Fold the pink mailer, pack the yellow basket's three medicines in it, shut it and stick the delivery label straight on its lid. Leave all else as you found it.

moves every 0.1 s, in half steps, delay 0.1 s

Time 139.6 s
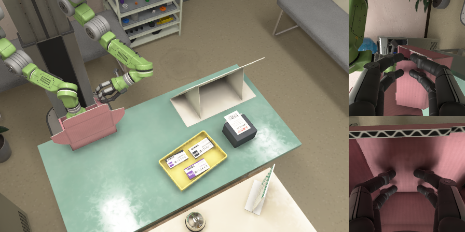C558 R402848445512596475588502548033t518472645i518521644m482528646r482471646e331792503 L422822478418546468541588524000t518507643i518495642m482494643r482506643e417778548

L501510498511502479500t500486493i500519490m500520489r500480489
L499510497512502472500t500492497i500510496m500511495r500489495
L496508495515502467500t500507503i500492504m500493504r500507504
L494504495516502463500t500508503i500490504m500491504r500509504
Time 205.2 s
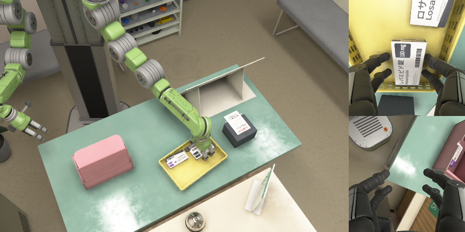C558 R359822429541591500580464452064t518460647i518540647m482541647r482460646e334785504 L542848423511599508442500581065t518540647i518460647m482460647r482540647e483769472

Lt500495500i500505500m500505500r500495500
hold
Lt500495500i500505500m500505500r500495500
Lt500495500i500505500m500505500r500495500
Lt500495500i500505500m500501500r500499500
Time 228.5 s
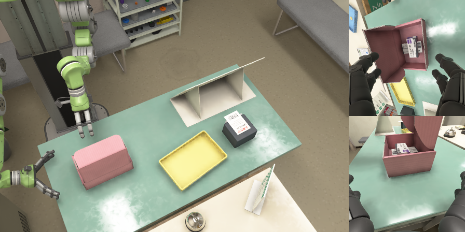C558 R387839387589534531533500406126t518401628i518600630m482600630r482400630e320787436 L421790421513591460473542586110t519563647i518438647m482438646r482563647e403782506

R502498505500500500500 B509468550
B506477537
B503486522
hold
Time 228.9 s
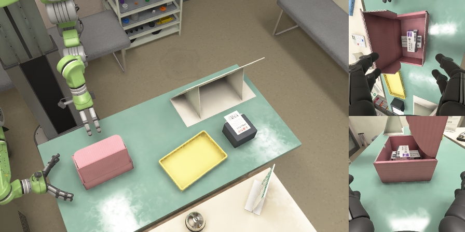C558 R396839385584534543545500411126t518401628i518600630m482600630r482400630e322787427 L425790423518591462461542582110t519563647i518438647m482438646r482563647e397782505

R501496506
hold
hold
hold
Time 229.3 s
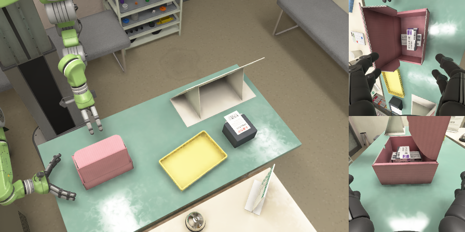C558 R396838386583535543546500411126t518401628i518600630m482600630r482400630e322787427 L426789425518591462461542582110t519563647i518438647m482438646r482563647e397782505

hold
hold
hold
hold
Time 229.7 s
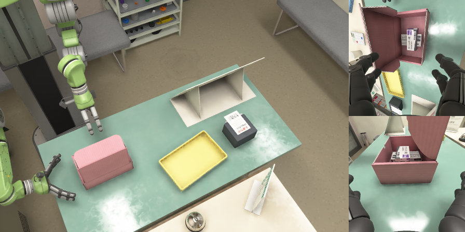C558 R396839385584534543546500411126t518401628i518600630m482600630r482400630e322787427 L425790424518591462461542582110t519563647i518438647m482438646r482563647e397782505

R507516511 L508490476t500499499m500502500
R517530518 L513482445500498500500t500493499i500506499m500507500r500495499
R526528519 L518474415500496500500t500488500i500511500m500513501r500490500
R532512517 L520472399t500489500i500511500m500512500r500489500
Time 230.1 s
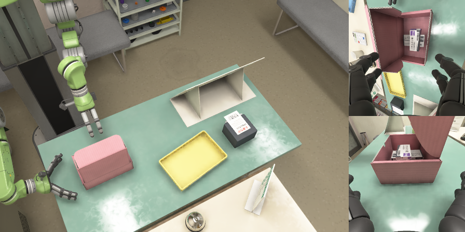C558 R398842388583534543546500411126t518401628i518600630m482600630r482400630e323789427 L427787417518591462460542582102t519559646i518441647m482442646r482560647e399778496

R537502521 L522480401498496499500t500493500i500505500m500505500r500490500
R536498522 L520496416500496500500t500496500i500505500m500504500r500496500
R533498523 L513524445t500499500i500501500m500501500r500501500
R529496521 L508550472499500502500t500497501i500516500m500516500r500486500
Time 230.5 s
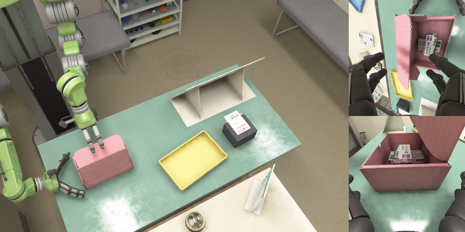C558 R406844391583534543546500411126t518401628i518600630m482600630r482400630e326790430 L432785397519592464458540581084t519549647i518450647m482451647r482550647e403772481

R517496515 L505566489501500503500t500502500i500502500m500501500r500498500
L504568493503500502500t500497500i500505500m500504500r500495500
R501500503 L504562493t500500499i500495500m500493500r500505500
L503550495502500501500m500496500
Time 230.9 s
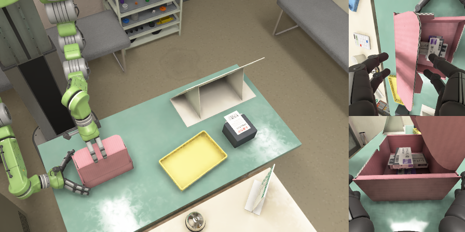C558 R409843393583534543546500411126t518401628i518600630m482600630r482400630e327790430 L433799394518592466457538582077t519548647i518456647m482456647r482545647e403778481

L501528498
hold
hold
hold
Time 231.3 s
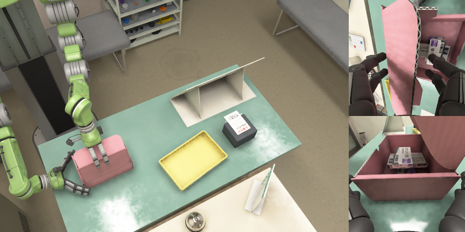C558 R409843393584534543546500411126t518401628i518600630m482600630r482400630e327790430 L433804393517593467457537582080t519548646i518453647m482453647r482548647e403779481

Li500499500
R499498502t500503502i500497502m500497501r500502501
Rt500505504i500494503m500495503r500505503
Rt500505504m500495503r500505503
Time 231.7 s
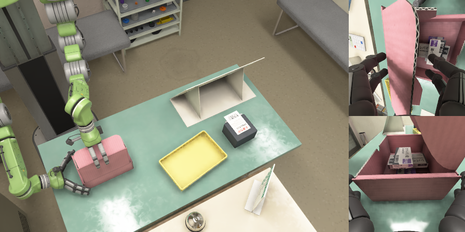C558 R409843393584534543546500411126t518403630i518597632m482597632r482402631e327790430 L433804393517593467457538582080t519548646i518452647m482453647r482548647e403779481

Rt500505504i500494503m500494503r500505503 L501498503
Rt500504504i500495504m500495503r500505503
Rt500504503i500494504m500495503r500505502
Rt500504504m500495504r500504503
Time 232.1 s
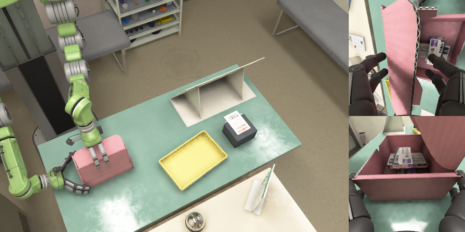C558 R409843393584534543546500411126t518408635i518591636m482591635r482408635e327790430 L433804393517593467457538582080t519548646i518452647m482453647r482548647e403779481

Rt500501500i500499500m500495504r500504503
Rt500499499i500501499m500495503r500504503
Rt500499499m500494504r500506504
Rr500506504
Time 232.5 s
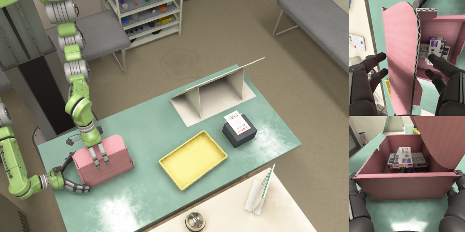C558 R409843393584534543546500411126t518409635i518590636m482585639r482413638e327790430 L433804393517593467457538582080t519548646i518452647m482453647r482548647e403779481

Rm500496503
Rt500503502i500496502m500496502r500505502
Rt500511506i500484508m500483507r500517507
Rt500518508i500473511m500471509r500529509
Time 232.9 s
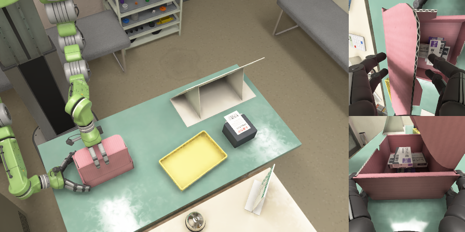C558 R409843393584534543546500411126t518412637i518587637m482583641r482416640e327790430 L433804393517593467457538582080t519548646i518452647m482453647r482548647e403779481

Rt500518507i500471510m500467509r500533509
Rt500514506i500476509m500468509r500534510
Rm500468508
Rr500531509
Ri500478507r500532509
Ri500479507m500469508
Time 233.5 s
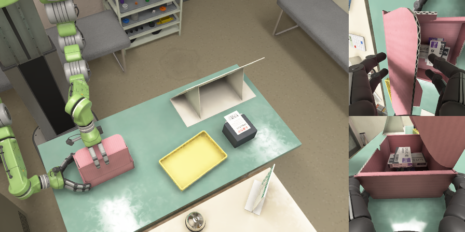C558 R409843393584534543546500411126t518417639i518581640m482580642r482417640e327790430 L433804393517593467457538582080t519548646i518452647m482453647r482548647e403779481

hold
L499498506
L487496525505500503500
L476494546511500505500
L471498557515500507500
Rt500511505i500481507r500533510 L471504562518500509500
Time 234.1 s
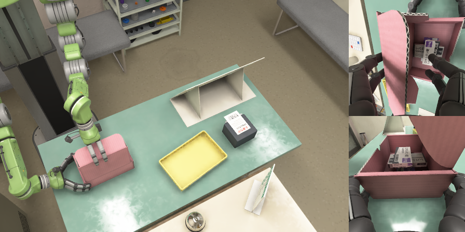C558 R409843393584534543546500411126t518417639i518581640m482580642r482417640e327790430 L430803399515594471456533584081t519548646i518452647m482452647r482548647e402778485

L470510564518500509500
L469514561518500509500
L470522559520500510500i500502500
Ri500482507m500468508r500535510 L472528556521500511500i500503500
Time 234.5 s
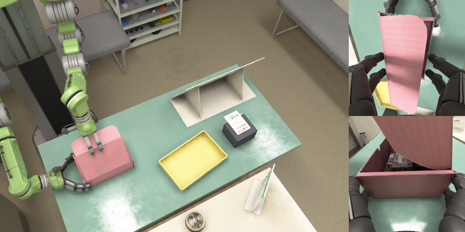C558 R409843393584534543546500411126t518416639i518580640m482580642r482417640e327790430 L423806412509598483455520587083t519548646i518450647m482450647r482548647e400776491

L476534546520500513500m500503500
L481532535517500511500i500504500
L489520521510500506500m500504500
L496508510i500504500
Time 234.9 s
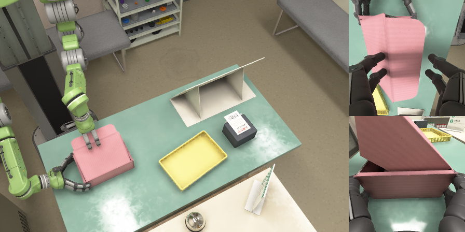C558 R409843393584534543546500411126t518416639i518581640m482580642r482417640e327790430 L419813420502600495454505589082t519548646i518450647m482450647r482548647e399775494

L500500504502500501500
L501500503i500504500m500504500
hold
Ri500483506r500536510 Lt500498501i500502500m500501500r500498500
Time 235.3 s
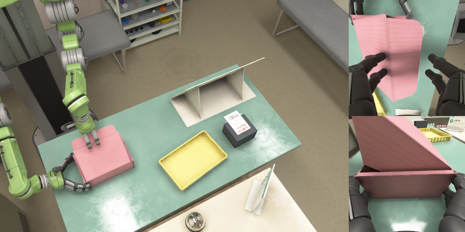C558 R409843393583534543546500411126t518416639i518581640m482580642r482417640e327790430 L419813421501600496454504589081t519548646i518452647m482452647r482548647e399774494

L504508498497500498500t500492500i500499500r500493499
L509516494493500496500t500489500m500499500r500489499
L510520492492500495500t500491500r500490500
Rt500510504i500484506m500467508r500537510 L512520491490500494500t500501500i500508500m500508500r500496500
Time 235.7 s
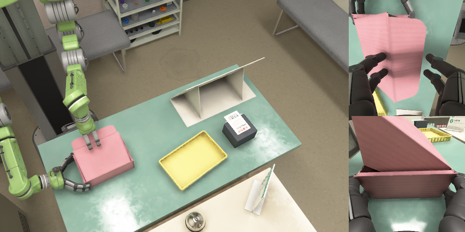C558 R409843393583534543546500411126t518417639i518580640m482580642r482417640e327790430 L420815420503600493454507588073t519540646i518451646m482452646r482540646e399778495

L512520489489500495500t500502500i500511500m500511500r500497500
L510518485489498495500t500497499i500515499m500515499r500492499
L510516485485498493500t500494499i500511499m500511499
L508516484483500489500t500493499i500509499m500509499r500491499
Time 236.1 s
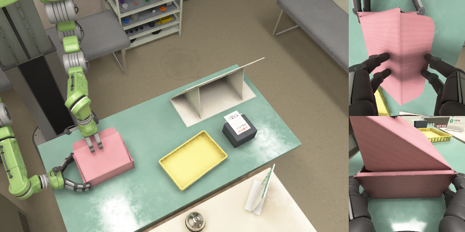C558 R409843393584534543546500411126t518417639i518581640m482580642r482417640e327790430 L422819416507599486454516587059t519538646i518463646m482463646r482536646e399783496

Rr500538510 L507520485480500490500t500494500i500507500m500507500r500491499
L506522490480500490500t500501501i500496501m500497501r500501500
L502522497487500494500i500494502m500494502r500503501
L499524502i500492502m500493502
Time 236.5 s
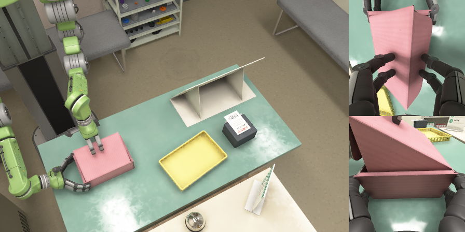C558 R409843393584534543546500411126t518417639i518581640m482580642r482417641e327790430 L424823413514595473455530584052t519535646i518467646m482467646r482535646e397790501

L497520505503500502500t500501501i500497501m500497501
Rt500509504i500484506m500466509r500539510 L494518510511500505500i500500499m500500499
L491512518516500508500m500501499
L487510525518500509500t500498499i500502499m500503499r500498499
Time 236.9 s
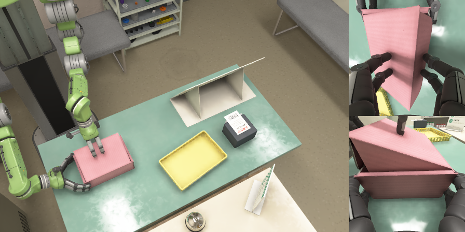C558 R409843393584534543545500411126t518417639i518581639m482580642r482417641e327790430 L423827415512597477455526585062t519538647i518461647m482461647r482538647e397789500

L486512529512500507500t500493499i500510499m500511499r500491499
L485514531t500493498i500511499m500512499r500490498
L488516528502500501500t500501500i500501500m500501500r500501500
L489518521i500496501
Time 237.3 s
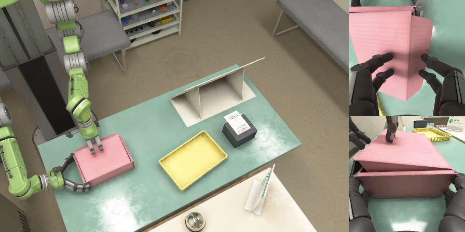C558 R409843393584534543546500411126t518417639i518581639m482580642r482417641e327790430 L420829420508598484454518587047t519532646i518469646m482468646r482530646e396789503

L493518515i500494501m500495501
Rt500508504i500485506m500465509r500540510 L495514508
Li500498500
hold
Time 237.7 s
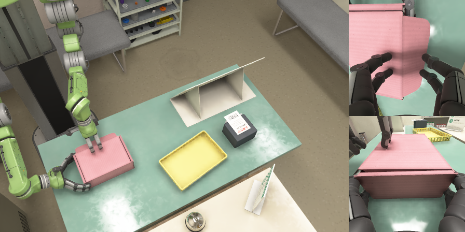C558 R409843393584534543546500411126t518417639i518581639m482580642r482417641e327790430 L419832422508598484454518587058t519536647i518463647m482462647r482536646e396790505

L499500502500500500500i500500501
hold
Ri500486506r500541510 Li500501500m500502500
Li500502500m500502500
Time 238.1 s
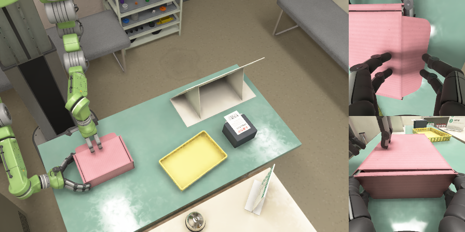C558 R409843393584534543546500411126t518417639i518581639m482580642r482418641e327790430 L419832423509598483454519587058t519536647i518462647m482462647r482536646e396790505

L502500501
Rt501510504i500483507m500459509r500548510 Lm500502500
Rt501522507i500463509m500439506r500567506 L501506503i500502500m500502500
R497500501t501524508i500460509m500436505r500570505 L498512503503502502500
Rt500524507i500459508m500435504r500571504 L498514503m500502500
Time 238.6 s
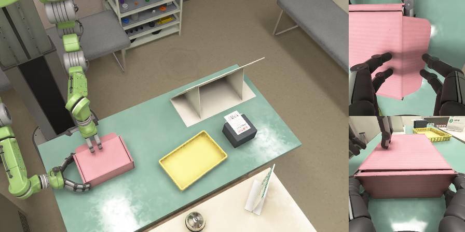C558 R409843393584534543546500411126t519419640i518580640m482580642r482418641e327790430 L419832422508598483454519587058t519536647i518463647m482463647r482536646e396790505

R500500500t500523507m500436505r500568505 Li500503500
Lm500503500
Li500503500
Rt500522507i500463509m500438506r500566506 L498512503
Rt500515506i500474508m500448508r500557508 L500496500m500503500
